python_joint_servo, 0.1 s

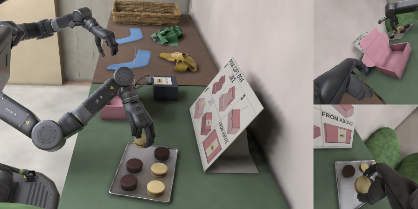R joints 71 27 -34 81 9 -115 71, 634 -327 80, 1 0 -100, 47 -88 1, 50, tips 15 13 125, 24 78 125, 6 78 125, -10 41 57, -21 40 52. L joints 64 68 -34 116 85 -57 2, 525 242 172, 27 -22 -94, -73 59 -34, 52, tips 15 -13 124, 24 -80 125, 7 -80 125, -10 -40 66, -21 -39 60. Torso joints 165. Base. Camera 516 -1250 760, 15 85 -50, 99 -14 6
right.servo_j([1.234, 0.465, -0.587, 1.420, 0.163, -2.005, 1.238])
right.gripper.move(0.050)
right.move_thumb(0.015, 0.013, 0.125)
right.move_index(0.024, 0.078, 0.125)
right.move_middle(0.006, 0.078, 0.125)
right.move_ring(-0.010, 0.041, 0.057)
right.move_little(-0.021, 0.040, 0.052)
left.servo_j([1.116, 1.181, -0.596, 2.023, 1.476, -1.001, 0.043])
left.gripper.move(0.052)
left.move_thumb(0.015, -0.013, 0.124)
left.move_index(0.024, -0.080, 0.125)
left.move_middle(0.007, -0.080, 0.125)
left.move_ring(-0.010, -0.040, 0.066)
left.move_little(-0.021, -0.039, 0.060)
torso.move(0.165)
base.move(0.000, 0.000, 0.000)

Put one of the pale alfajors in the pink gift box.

right.servo_j([1.417, 0.597, -0.847, 1.442, 0.461, -2.021, 1.402])
right.gripper.move(0.036)
right.move_thumb(0.015, 0.021, 0.124)
right.move_index(0.023, 0.073, 0.125)
right.move_middle(0.006, 0.073, 0.124)
right.move_ring(-0.011, 0.042, 0.057)
left.servo_j([1.112, 1.181, -0.597, 2.023, 1.475, -0.998, 0.041])
left.move_ring(-0.010, -0.040, 0.067)
torso.move(0.166)
